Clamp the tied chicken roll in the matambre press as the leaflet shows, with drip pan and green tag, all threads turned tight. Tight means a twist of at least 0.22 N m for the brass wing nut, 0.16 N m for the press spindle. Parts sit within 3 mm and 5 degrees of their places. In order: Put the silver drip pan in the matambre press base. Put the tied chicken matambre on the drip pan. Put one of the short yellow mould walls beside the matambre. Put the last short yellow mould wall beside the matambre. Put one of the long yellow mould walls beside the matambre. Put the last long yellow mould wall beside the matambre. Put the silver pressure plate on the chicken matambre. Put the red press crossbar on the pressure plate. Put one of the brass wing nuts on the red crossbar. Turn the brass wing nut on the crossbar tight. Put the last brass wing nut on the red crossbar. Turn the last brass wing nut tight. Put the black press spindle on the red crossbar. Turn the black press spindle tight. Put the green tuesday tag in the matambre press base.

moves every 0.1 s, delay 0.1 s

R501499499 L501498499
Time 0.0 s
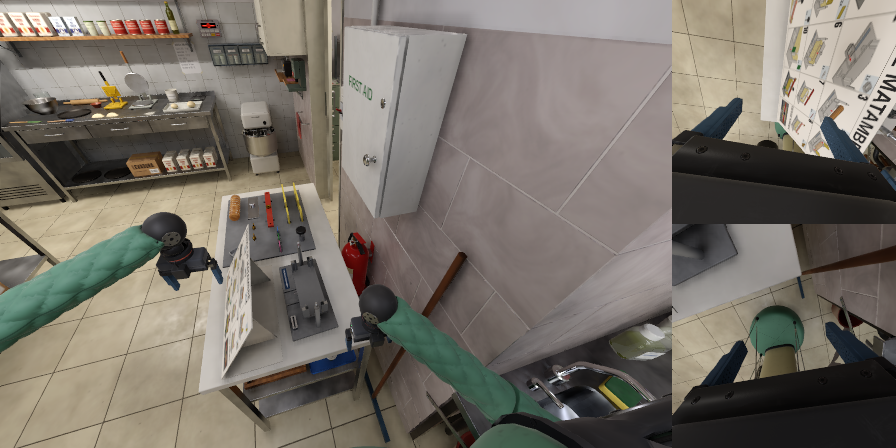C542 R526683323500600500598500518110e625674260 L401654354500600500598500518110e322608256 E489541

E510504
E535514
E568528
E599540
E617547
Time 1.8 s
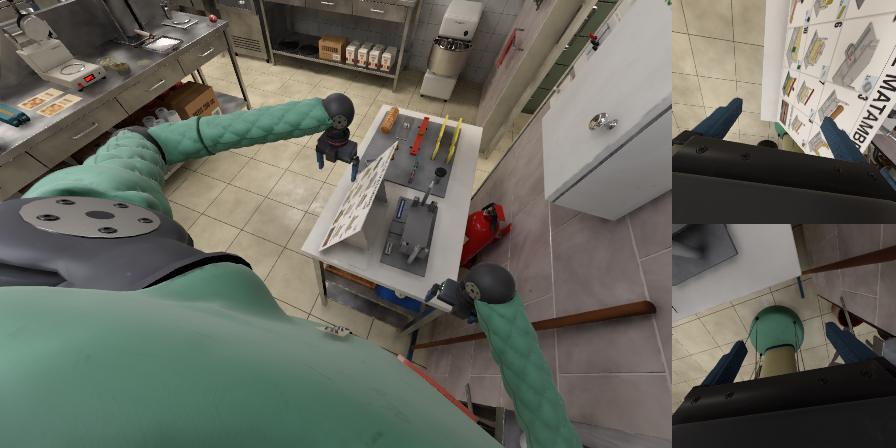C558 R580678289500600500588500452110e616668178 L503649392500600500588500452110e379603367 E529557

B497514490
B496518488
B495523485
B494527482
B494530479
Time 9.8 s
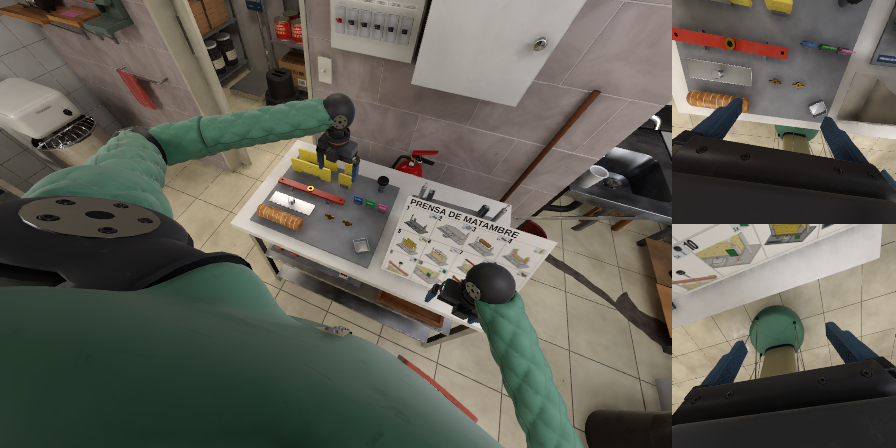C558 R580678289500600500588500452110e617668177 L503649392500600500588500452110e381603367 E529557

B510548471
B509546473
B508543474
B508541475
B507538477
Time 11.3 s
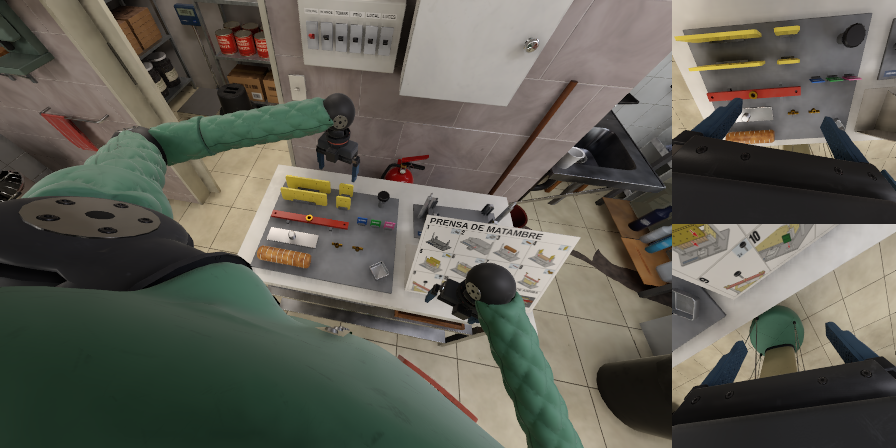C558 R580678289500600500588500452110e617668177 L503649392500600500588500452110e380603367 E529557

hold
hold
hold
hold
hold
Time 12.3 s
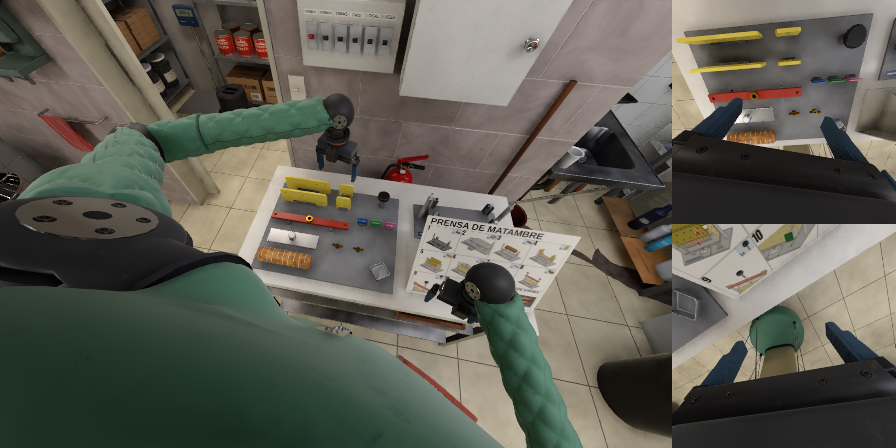C558 R580678289500600500588500452110e617668177 L503649392500600500588500452110e380599368 E529557

Le501479509
Le501479509
Le502479509
Le503480509
Le503482508
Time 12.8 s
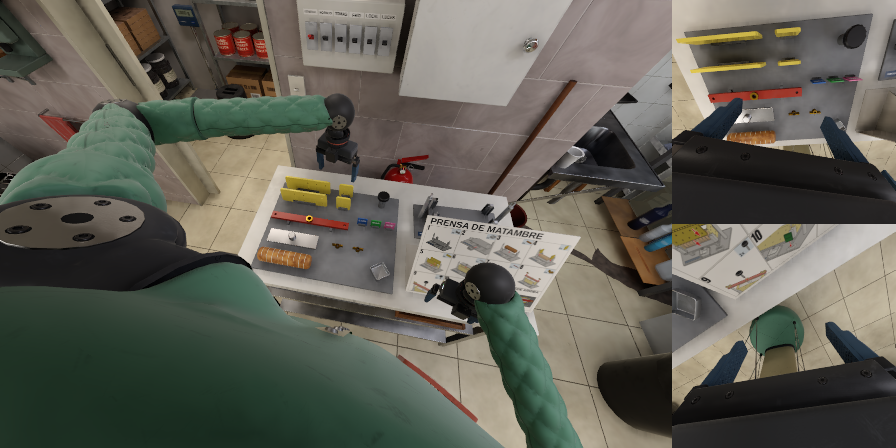C558 R580678289500600500588500452110e617668177 L503649392500600500588500452110e379588372 E529557

Le504482508
Le504481508
Le503482507
Le505483507
Le505483507
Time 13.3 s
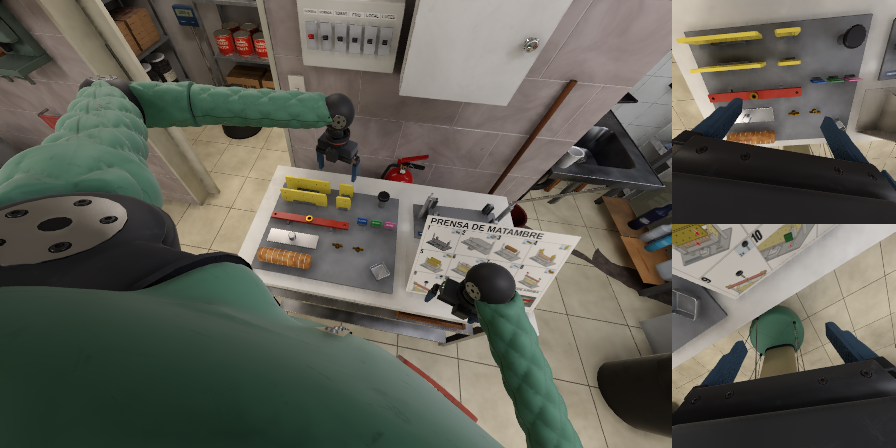C558 R580678289500600500588500452110e617668177 L503648392500600500588500452110e379577375 E529557

Le505482507
Le506482507
Le507483507
Le507482507
Le507481507
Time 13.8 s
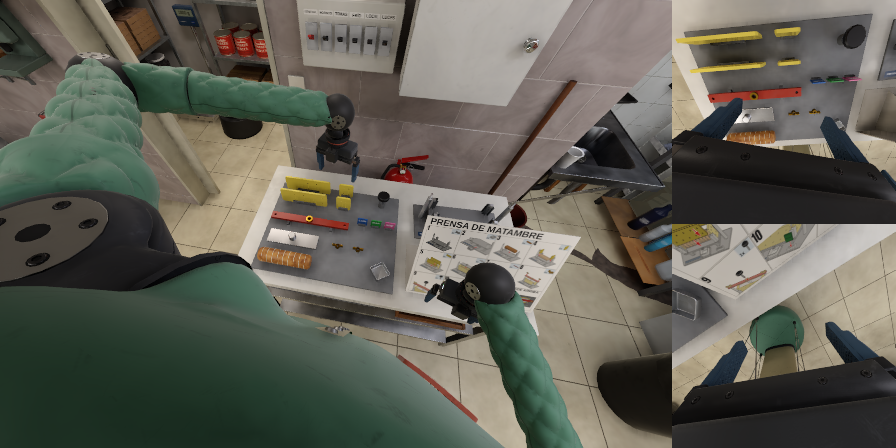C558 R580678289500600500588500452110e617668177 L503649392500600500588500452110e380568378 E529557

Le509481507
hold
hold
hold
hold
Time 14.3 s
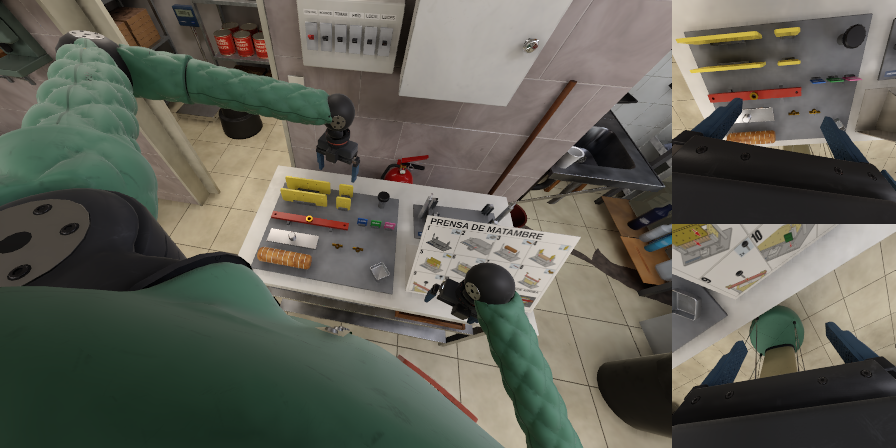C558 R580678289500600500588500452110e617668177 L503649392500600500588500452110e382561380 E529557

R509499494e517491498 L505500491500502500462
R519499488e536478491 L510504483500505500500
R529499483e551465485 L516509475500507500500
R535499480e560453482 L518514471501508500500
R539499479e556449478 L520519467500509500500
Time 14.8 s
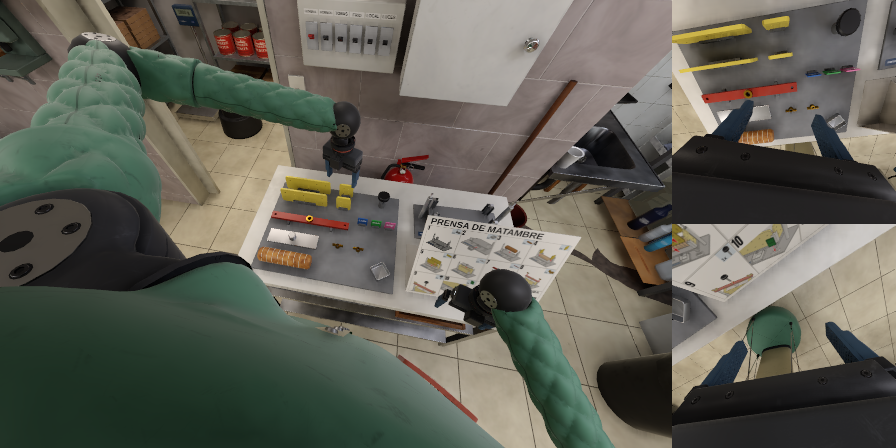C558 R589678284500600500588500452110e629660172 L508652385500600500584500445073e385562382 E529557

R538499478e539456474 L520522466500510500500
R535499479 L522525463500511500500
R531499481 L522526461500511500500e536518513
R525499485 L522527461500511500500e537520512
R521499488 L523529461500512500500e539522511
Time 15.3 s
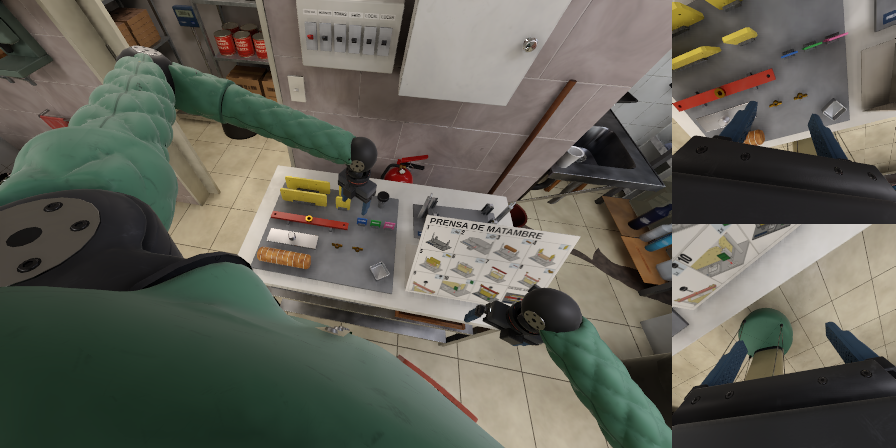C558 R606678275500600500588500452110e648637158 L518665367499600500572500431072e398570387 E529557

R512499493 L523530461500512500500e540525509
L523530462500511499500e541524507
R500499499 L522530463500511499500e540525505
L521530463500511500500e542527503
L520529464500511500500e541527501
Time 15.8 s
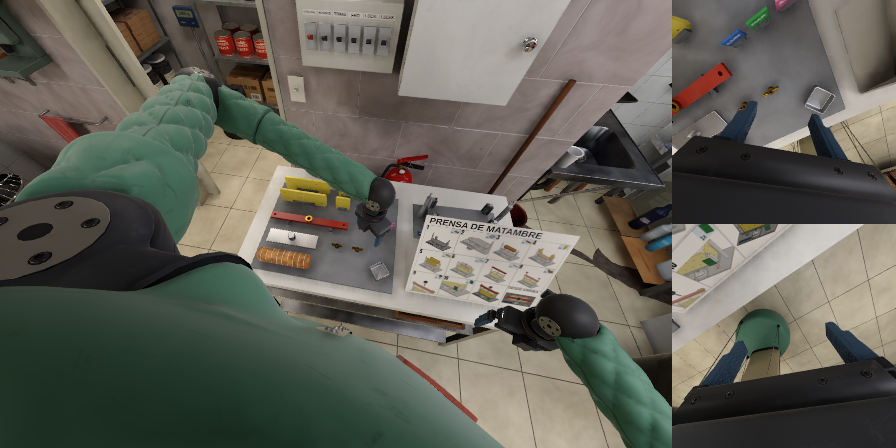C558 R610678273500600500588500452110e650631154 L530681348500600500556500417072e418582392 E529557

L519528466500510499500e539525499
L516526471500508499500e534522498
L513523476500507499500
L510519481500505500500
L506515487500504500500
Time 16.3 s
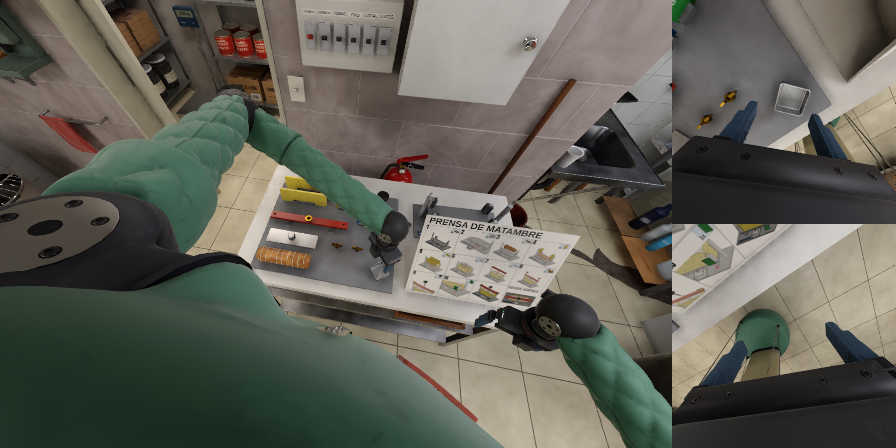C558 R610678273500600500588500452110e650631154 L539694333500600500543500410072e435594391 E529557

L503509493
L500503498
hold
hold
hold
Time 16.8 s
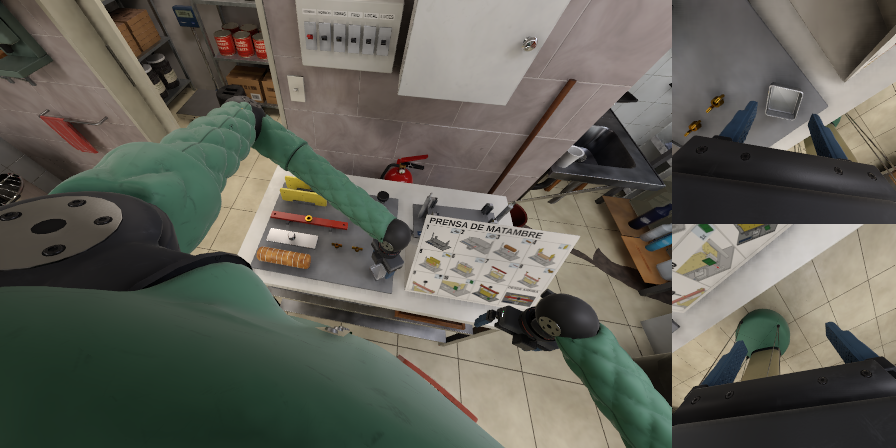C558 R610678273500600500588500452110e650631154 L540698330500600500541500409072e440598390 E529557

R499499499
R498499499 L499498499
R497498498 L498497499
hold
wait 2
L498507500
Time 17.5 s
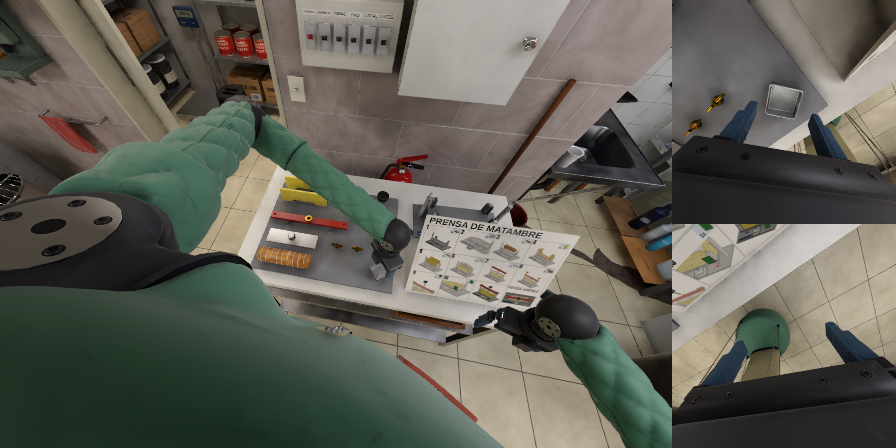C558 R609678272500600500588500452110e650631154 L540698330500600500541500409072e439598390 E529557

L498515500
L498521500e503510496
L498521500e504510496
L498518500500499499500e503508497
L498514500
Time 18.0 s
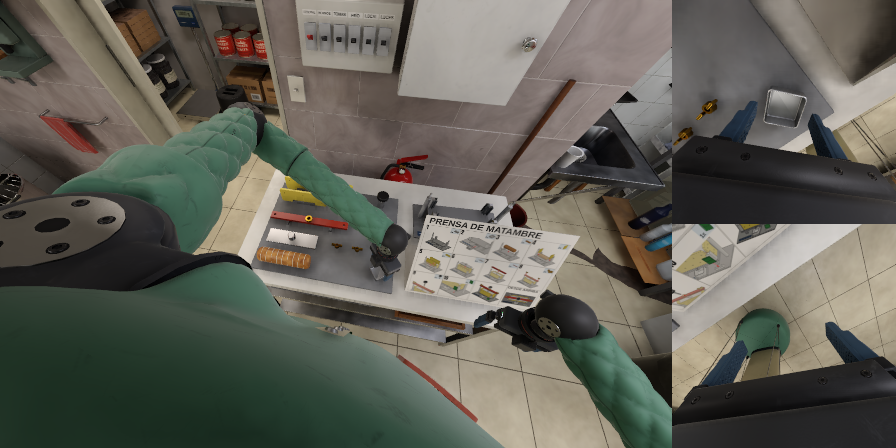C558 R610678272500600500588500452110e650631154 L540706330500600500541500409072e440602389 E529557

L498507500
hold
hold
hold
L499499499500500500460
L499499500500500500460
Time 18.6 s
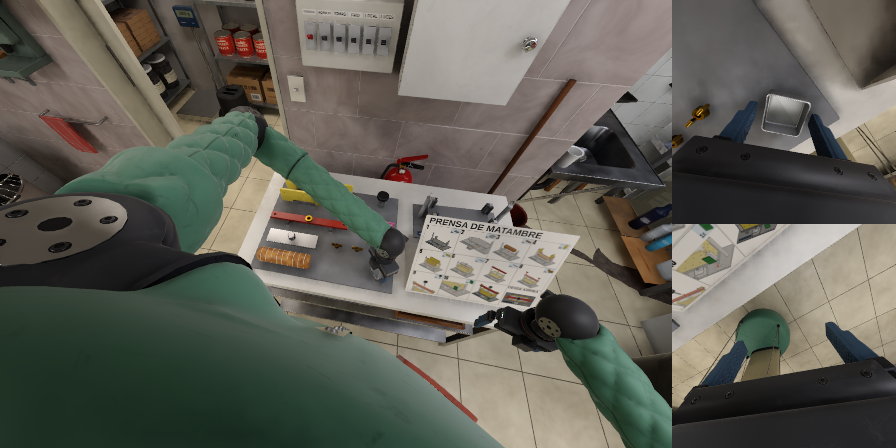C558 R610678272500600500588500452110e650631154 L539710330500600500541500409072e440603388 E529557

L499499500500500500460
L499499500501500500490
L499494501501500500490
L498484503500500500490
L497475510
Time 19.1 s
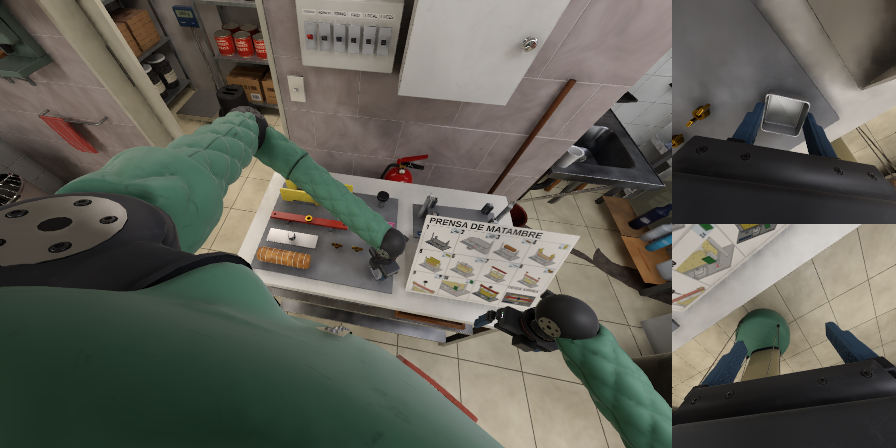C558 R610678272500600500588500452110e650631154 L540709331500600501541501409054e440603388 E529557

L496468517500501500500
L496463524500502500500e488470510
L497457530500504500500e487463511
L500454534500505500500e488463510
L502453535500507500500e490463509
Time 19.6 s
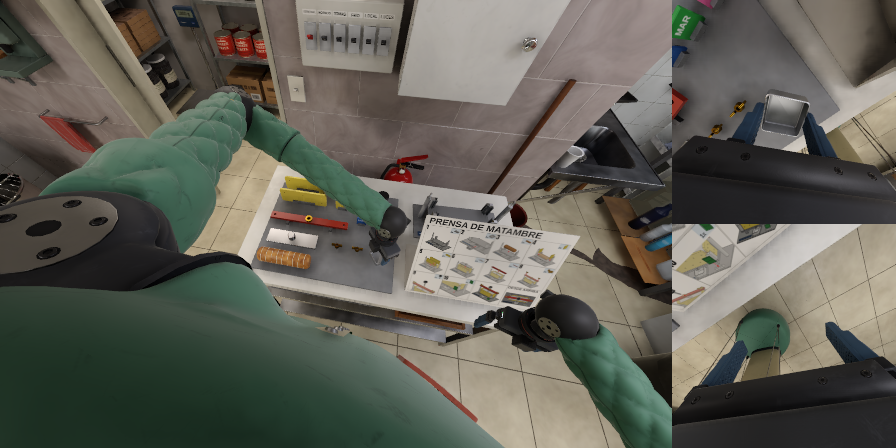C558 R610678272500600500588500452110e650631153 L538693341500600500539500408054e434591392 E529557

L506454535500510500500e495464508
L511455536500514500500e500463508
L516459534500516500500
L520465530500518500500
L523471526500520500500
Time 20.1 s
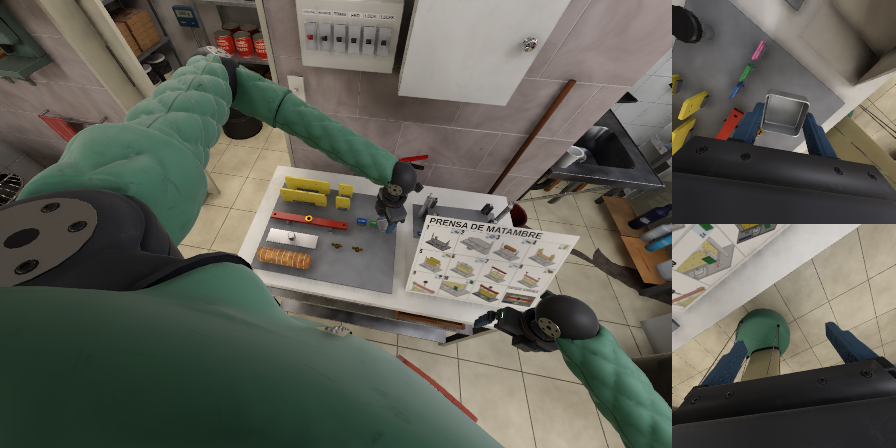C558 R610678272500600500588500452110e650631153 L543670359501600500520500402054e431572396 E529557

L524477522501520500500
L525483518501520500500
L526488514501520500500e528491503
L525492512500520500500e529493502
L526494510500520500500e528494502
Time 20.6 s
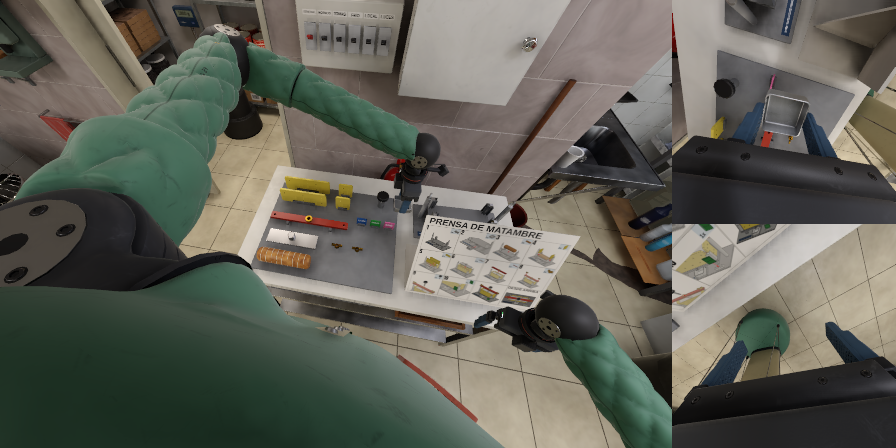C558 R609678272500600500588500452110e650631153 L556660370500600500484500401054e440564398 E529557

L526497508500520499500
L527499506501520499500
L527500505501520500500
L526503503500520500500
L527505502500520500500
